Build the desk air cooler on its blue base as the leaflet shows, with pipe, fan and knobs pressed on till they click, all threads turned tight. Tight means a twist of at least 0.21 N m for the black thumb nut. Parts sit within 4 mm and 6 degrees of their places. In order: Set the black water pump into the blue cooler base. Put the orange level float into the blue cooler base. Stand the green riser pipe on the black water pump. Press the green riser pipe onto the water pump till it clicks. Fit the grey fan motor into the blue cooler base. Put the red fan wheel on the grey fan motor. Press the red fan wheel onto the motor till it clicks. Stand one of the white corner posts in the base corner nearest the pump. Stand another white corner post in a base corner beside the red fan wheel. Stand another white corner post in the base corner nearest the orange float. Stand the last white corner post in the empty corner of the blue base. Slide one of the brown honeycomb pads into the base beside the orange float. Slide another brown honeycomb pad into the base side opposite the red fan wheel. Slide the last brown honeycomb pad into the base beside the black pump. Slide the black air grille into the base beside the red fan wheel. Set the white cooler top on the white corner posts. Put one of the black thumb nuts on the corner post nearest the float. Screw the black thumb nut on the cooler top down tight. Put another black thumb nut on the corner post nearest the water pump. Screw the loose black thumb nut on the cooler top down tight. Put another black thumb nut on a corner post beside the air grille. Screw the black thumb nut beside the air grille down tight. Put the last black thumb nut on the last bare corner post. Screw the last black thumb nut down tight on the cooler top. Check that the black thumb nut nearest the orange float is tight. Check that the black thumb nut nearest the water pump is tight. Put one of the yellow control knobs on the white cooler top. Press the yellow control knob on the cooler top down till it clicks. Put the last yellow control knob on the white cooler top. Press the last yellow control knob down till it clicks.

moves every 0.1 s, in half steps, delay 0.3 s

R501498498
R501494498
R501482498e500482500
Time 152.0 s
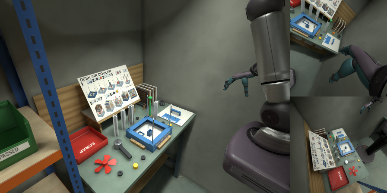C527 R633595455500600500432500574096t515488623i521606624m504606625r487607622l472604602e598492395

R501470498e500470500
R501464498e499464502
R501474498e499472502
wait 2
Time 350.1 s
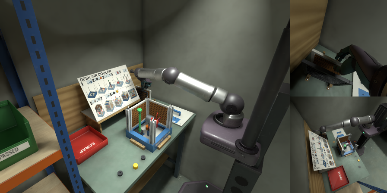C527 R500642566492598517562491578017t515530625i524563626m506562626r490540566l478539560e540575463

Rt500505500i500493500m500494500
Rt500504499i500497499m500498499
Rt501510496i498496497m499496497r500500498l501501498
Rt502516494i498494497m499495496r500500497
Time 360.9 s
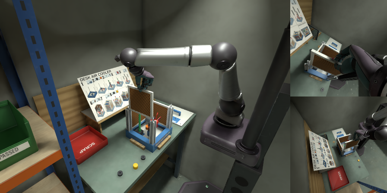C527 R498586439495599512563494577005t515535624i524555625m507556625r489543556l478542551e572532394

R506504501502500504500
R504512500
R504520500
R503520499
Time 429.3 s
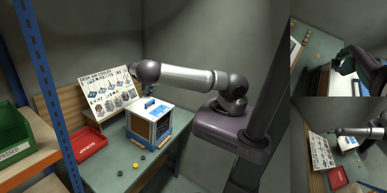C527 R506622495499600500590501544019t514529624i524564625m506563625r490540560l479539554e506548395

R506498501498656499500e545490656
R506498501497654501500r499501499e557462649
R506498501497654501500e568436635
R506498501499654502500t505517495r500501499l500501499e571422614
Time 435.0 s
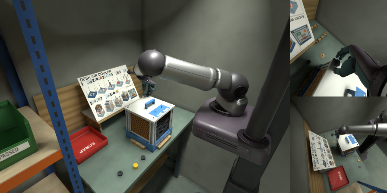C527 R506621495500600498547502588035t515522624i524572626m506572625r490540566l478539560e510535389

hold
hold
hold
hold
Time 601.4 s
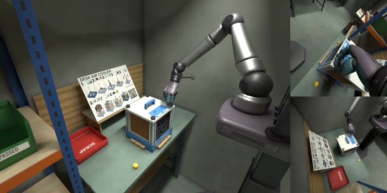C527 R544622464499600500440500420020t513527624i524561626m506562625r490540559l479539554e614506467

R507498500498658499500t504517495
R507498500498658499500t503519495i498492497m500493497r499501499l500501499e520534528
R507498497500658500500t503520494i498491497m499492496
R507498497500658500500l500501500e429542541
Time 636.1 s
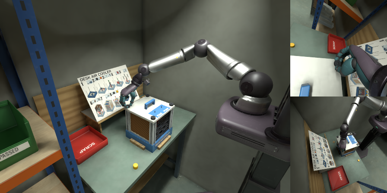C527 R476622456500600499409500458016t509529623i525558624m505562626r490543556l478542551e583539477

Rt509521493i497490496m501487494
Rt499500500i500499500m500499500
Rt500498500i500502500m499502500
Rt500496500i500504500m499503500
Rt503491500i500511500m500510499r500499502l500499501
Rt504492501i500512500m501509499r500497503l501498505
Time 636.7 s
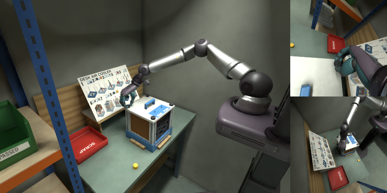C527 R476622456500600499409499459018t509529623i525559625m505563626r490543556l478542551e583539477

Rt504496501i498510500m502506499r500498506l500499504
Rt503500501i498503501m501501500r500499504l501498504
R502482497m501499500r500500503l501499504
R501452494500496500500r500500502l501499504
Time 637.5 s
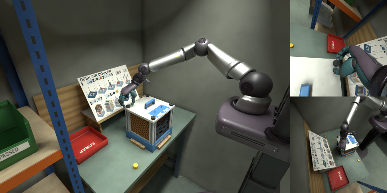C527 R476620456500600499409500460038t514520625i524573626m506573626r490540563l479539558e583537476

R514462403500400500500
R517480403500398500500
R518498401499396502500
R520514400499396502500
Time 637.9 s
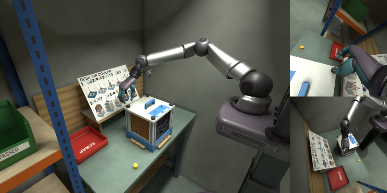C527 R477608448500600500425500434037t515521625i524573626m506573626r490540565l479539559e582538476

R523532400500394500500
R525546401500396500500
R527562404500396500500
R528576407498396499500
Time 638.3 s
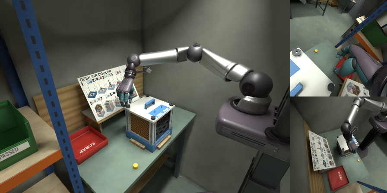C527 R479606434500600500469500405037t515521625i524573626m506573626r490540566l479539559e571546472

R529590413500396500500
R529600417500396500500
R528608426500396500500
R527610432500396500500
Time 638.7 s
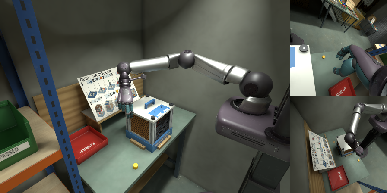C527 R482615419499600500523500403037t515521625i524573626m506573626r490540566l479539559e558553464

R524612440500396500500
R523612446500396500500
R521610454500396500500
R519610460500394500500
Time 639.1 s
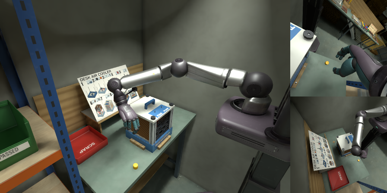C527 R486631407500600500570500428037t515521625i524573626m506573626r490540566l479539559e546562451

R517608468500396500500
R516608473502396501500
R512604479502406501500
R511596486500424500500
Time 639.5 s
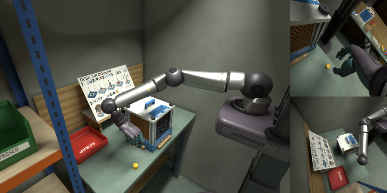C527 R489648399500600499597500475037t515521625i524573626m506573626r490540566l479539559e538570436

R507574492500448500500
R507546497
hold
hold
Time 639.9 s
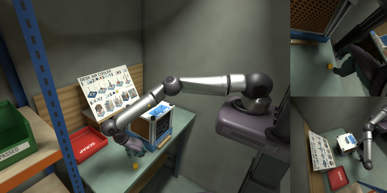C527 R490664396500600500597500525037t515521625i524573626m506573626r490540566l479539559e535576424

hold
hold
R503498499
hold
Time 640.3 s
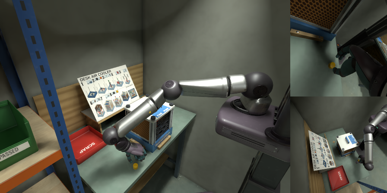C527 R491670395500600499593500537037t515521625i524573626m506573626r490540566l479539559e534579421

R503498499
R503500499
hold
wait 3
R502498501500482500500t500499500i500501500m500501500
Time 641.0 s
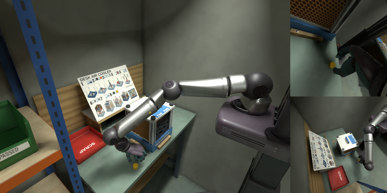C527 R491670395500600499593500537037t515521625i524573626m506573626r490540566l479539559e534579420

R500500500500462500500
R499502497500438500500
R499506497502426501500m500501500
R501520498502428501500
R500534500502440501500
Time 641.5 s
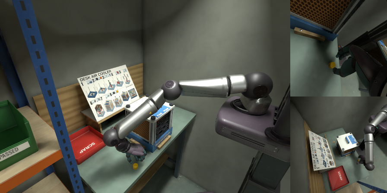C527 R490670395500600499589500546038t515520625i524573626m506573626r490540566l479539559e534579420

R500546500500460500500
R501550498
R503538499
hold
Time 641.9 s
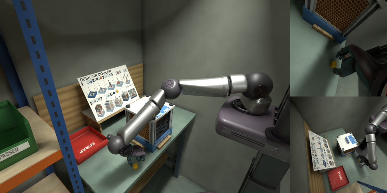C527 R490674395500600500567500574039t515520625i524574626m506574626r490540566l479539559e533576418

hold
hold
hold
hold
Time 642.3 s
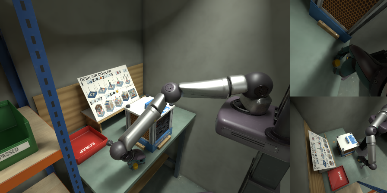C527 R490679395501600500562500578039t515520625i524574626m506574626r490540566l479539559e533580416

Rt500506500i500494500m500494500
hold
Ri500494500m500494500
Rt500505500i500494500m500494500
Rt500505500i500494500m500494500
Rt500505500i500493500m500494500
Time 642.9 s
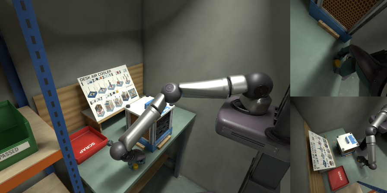C527 R490680395500600500562500578030t515524625i524569626m506570626r490540566l479539559e534580416

Rt501504499i500497499m500498499
Rt501511497i499495498m500496498r500501498l500501499
Rt502518494i498493497m500493496r500500497l501500497
Rt502519494i498492497r500500497l501500497
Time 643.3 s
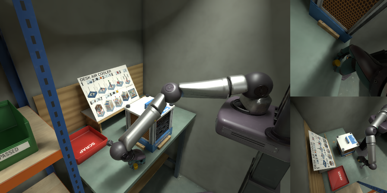C527 R490680395500600500562500578023t515527625i524564626m506565626r490540566l479539559e534580416

R502484501499498502500t502519494i499491497m499491496r500500497l501500497
R503454502499496502500i499490497m499491497r500500497
R507414509499492502500r500500497l500500498
R511376521500486500500r500500497l500500498
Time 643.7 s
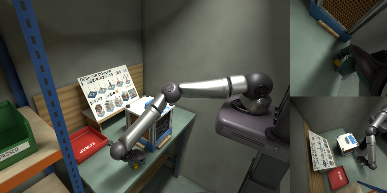C527 R490680395500600500562500578020t515529624i524563625m507564625r490540563l479539557e534580416

R517352534500480500500
R523340547500478500500r500501498l500501498e522380581
R530338558500476500500e533378585
R537338567501478498500e545380585
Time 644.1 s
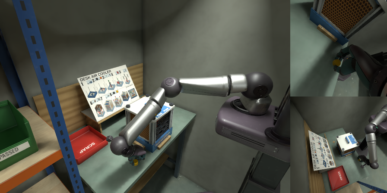C527 R490670395500600499560501580020t515529624i524563625m506564625r491540559l479539554e533573421

R540340573501478498500r499501499l500501499
R543344580503480499500e565362567
R546350583502478501500e578358561
R550354591500478500500t501518495r500501499l500501499
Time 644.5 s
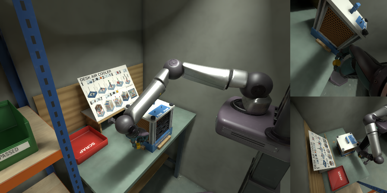C527 R494646403499600499550501587020t515529624i524563625m506564625r491541558l479540552e537554433

R559366601501476498500
R566380612501474498500
R577414621501470498500
R583458627500466500500
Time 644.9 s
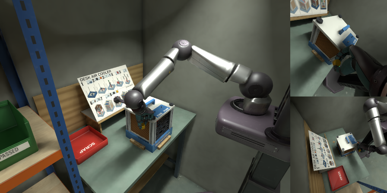C527 R500623415499600499540501592020t515529624i524563625m506564625r490542557l478541551e548533444

R576504614500470500500
R557542583500476500500e564498553
R536552549e528516535
hold
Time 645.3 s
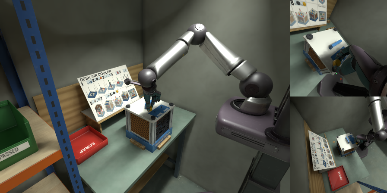C527 R510608433500600499526501597020t514528624i524562625m506564625r490542556l478542551e567517455

R509520508
hold
hold
hold
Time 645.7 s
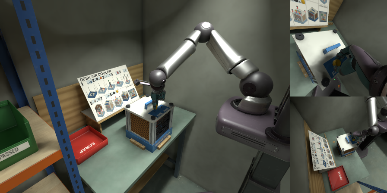C527 R517614443500600499516501599020t514528624i524562625m506564625r490542556l478542551e575517462

hold
R500504500499500497500
R500510500499500495500
R501518498
R503524499
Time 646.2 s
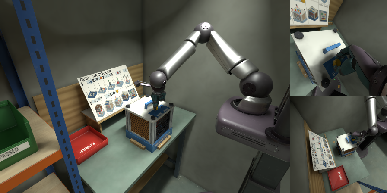C527 R517615444500600499515501599020t514528624i524562625m506564625r490542556l478542551e575518462

R503526499
R502524501
R503518499
R503516499
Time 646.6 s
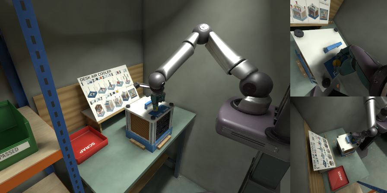C527 R517618443502600499515501599020t514528624i524562625m506564625r490542556l478542551e574519462

hold
hold
Rt503518495i498493498r500501499
hold
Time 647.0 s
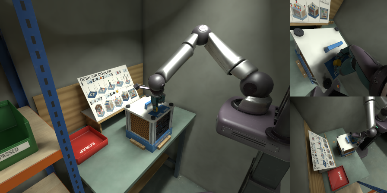C527 R517619444502600499515501599019t514529624i524561625m506564625r490542556l478542551e573520462

R504510498
R504502498
R504494498
R501492498
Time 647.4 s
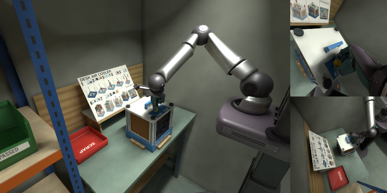C527 R517619444502600499515501599019t514529624i524561625m506564625r490543556l478542551e573520462

R501496498
R501502498
R503510499t502513497i499494499m501494498
R503516499
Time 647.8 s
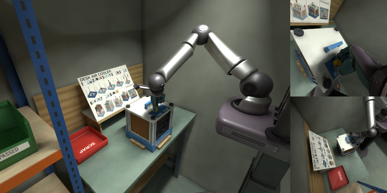C527 R517619444502600499515501599019t515529624i523562625m506564625r490543555l478542551e573520462

R503518499
R503514499t501513496i499494498
hold
hold
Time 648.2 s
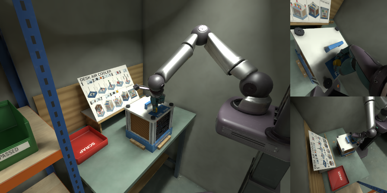C527 R517620444502600499515501599019t515529625i524562626m507564625r490543555l478542551e572521462

Rt501515496i499494498m499493498
Rt501517495i499493498
Rt502519494m499492497
Rt501514496i499494498m500494498
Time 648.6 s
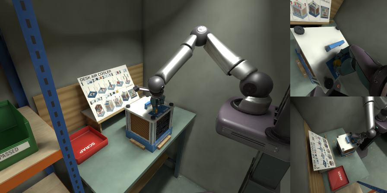C527 R516622443502600499515501599019t515529624i524562625m506564625r490543555l478542551e572521462

Rt500505499i499498499m500498499
Rt500499500i500501500m500501500
Rt500497500i500503500m500503500
Rt500495500i500505500m500505500
Rt500492500i500511500m500508500r500498504l500498504
Rt500495500i500508500r500499503l500499503
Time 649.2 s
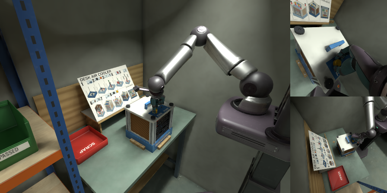C527 R516622443502600499515501599021t515527624i524562625m506564625r490543555l478542551e572522462

Rm500503500r500498506l501498505
R503494499
R503474499t500501500l500500502
R505452496502494501500r500500502l500500502
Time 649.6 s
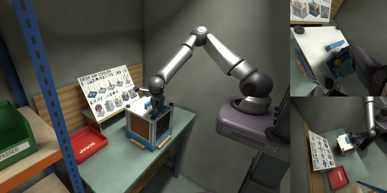C527 R516622443502600499515501599037t515521624i524572625m506572625r490541558l478540553e572522462

R506452483510474503500r500500502e519466488
R511466467519452504500r500500502e510466480
R513486459523442504500r500500502l500500502e499474478
R512498461521444503500r500500502e492482479
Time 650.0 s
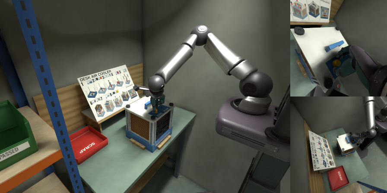C527 R516619443502600499515501599037t515521624i524573625m506573625r490540563l478540557e573520462

R509510473515462502500
R508520486508478502500l501500501
R506526494
R507526497
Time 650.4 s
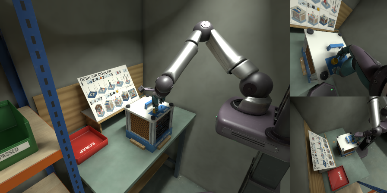C527 R518616439499600509490491599036t515521624i524573625m506573625r490540565l478539559e573515459

R505524499
R507526497
R507532497m501500501
R507538497
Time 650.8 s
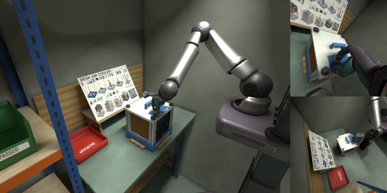C527 R518618437497599513481487597036t515521624i524573625m506573625r490540566l479539560e572516458

Rm501500502
Ri499498501
Rm500499503
hold
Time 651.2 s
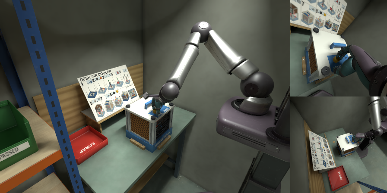C527 R518619437496599515481485597037t515521624i524574625m506574624r490540566l479539560e570517457

Ri499497501
Rm500498503
R505532499t500498500i499499501m501500503
R504524500
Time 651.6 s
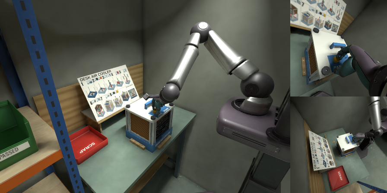C527 R518619437495599516481483597038t515521624i524574625m506574624r490540566l479539560e569517457

R504514500
R502502501m501500503
R501490503490502497500
R504464505492508498500e528480508
R509438512494520499500m500501502
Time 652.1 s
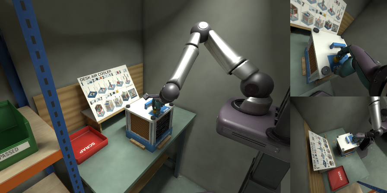C527 R518619437496599516481484597039t515520624i524574626m506574625r490540566l479539560e570517457

R525416532496546500500i501501499m500501499
R543412549496572500500m499500498
R557430569495592501500
R566452584495602501500e545486518
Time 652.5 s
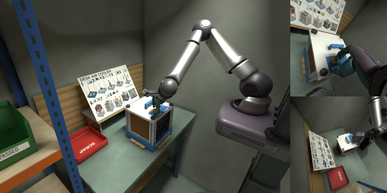C527 R518614438498599513486487598039t515520624i523573626m507574628r490540566l479539560e573514457

R575480596495606501500e544502531
R581506607495606501500e544516540
R585532612496606502500e541530548
R585554614496606502500
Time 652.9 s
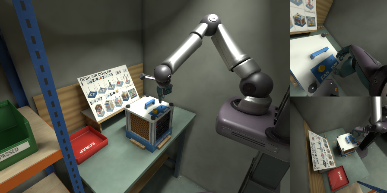C527 R526603448502599510530490595039t515520624i524574625m506574626r490540566l479539560e580508457

R581572609498606503500
R575586604498608503500
R567598594498608503500
R558606582498608503500
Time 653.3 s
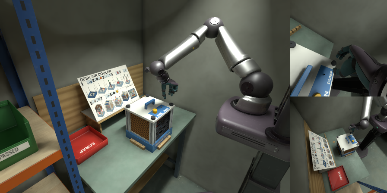C527 R538608465505600505576493565039t515520624i524574625m506574626r490540566l479539560e587512464

R546612567500606504500
R535614554501606503500e517602552
R525618540502606504500
R516620531502606504500
